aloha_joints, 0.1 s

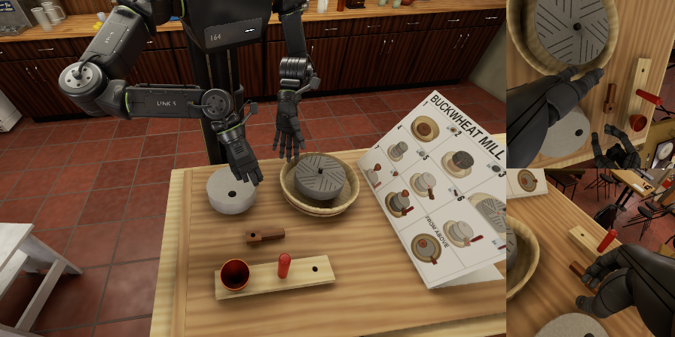R joints 56 49 -76 113 36 -66 81, 515 -142 158, -3 23 -97, 99 -12 -6, 17, tips 13 25 104, 20 54 105, 6 55 105, -9 34 56, -18 33 50. L joints 18 8 -37 116 18 -80 161, 492 -52 211, 55 -81 -19, -12 -30 95, 41, tips 58 -74 73, 29 -123 78, 4 -131 83, -19 -124 79, -41 -103 70. Torso joints 835. Base. Camera 894 -334 633, -62 31 -73, 47 88 -2
[0.316, 0.138, -0.650, 2.029, 0.307, -1.404, 2.814, 0.50, 0.058, -0.074, 0.073, 0.029, -0.123, 0.078, 0.004, -0.131, 0.083, -0.019, -0.124, 0.079, -0.041, -0.103, 0.070, 0.986, 0.860, -1.324, 1.973, 0.629, -1.153, 1.406, 0.22, 0.013, 0.025, 0.104, 0.020, 0.054, 0.105, 0.006, 0.055, 0.105, -0.009, 0.034, 0.056, -0.018, 0.033, 0.050, 0.835, 0.000, 0.000, 0.000]

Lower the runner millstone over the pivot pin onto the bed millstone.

[0.455, 0.213, -0.710, 1.930, 0.590, -1.381, 2.699, 0.50, 0.058, -0.074, 0.073, 0.029, -0.123, 0.078, 0.005, -0.132, 0.082, -0.019, -0.124, 0.079, -0.041, -0.104, 0.069, 0.873, 0.973, -1.223, 2.068, 0.663, -1.117, 1.727, 0.21, 0.013, 0.024, 0.104, 0.020, 0.055, 0.105, 0.006, 0.054, 0.105, -0.009, 0.034, 0.056, -0.018, 0.033, 0.050, 0.835, 0.000, 0.000, 0.000]
